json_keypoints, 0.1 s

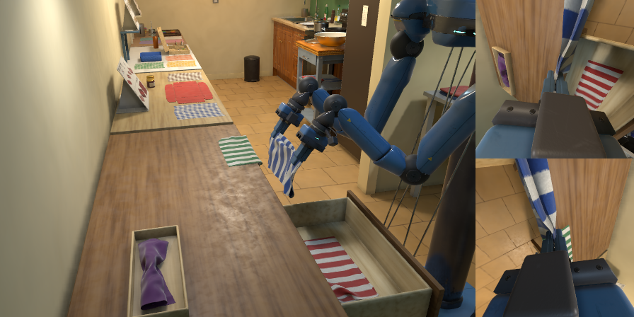R 550 -277 964, 56 -1 -83, 83 -1 56, 7. L 550 -30 963, 55 -1 -83, -83 1 -55, 7. Base. Camera 972 1114 1540, -17 -89 -42, -98 20 -2
{"right": {"points": [483.2, -275.8, 1064.0, 538.8, -276.6, 956.8, 560.9, -276.8, 971.6]}, "left": {"points": [484.3, -29.5, 1063.0, 539.2, -30.2, 955.5, 561.5, -30.4, 970.2]}, "base": [0.0, 0.0, 0.000]}

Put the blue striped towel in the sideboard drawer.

{"right": {"points": [481.4, -245.2, 1070.5, 532.2, -245.0, 961.4, 549.6, -245.0, 971.3]}, "left": {"points": [481.6, 0.7, 1069.0, 532.7, 1.4, 959.9, 550.0, 1.4, 969.9]}}
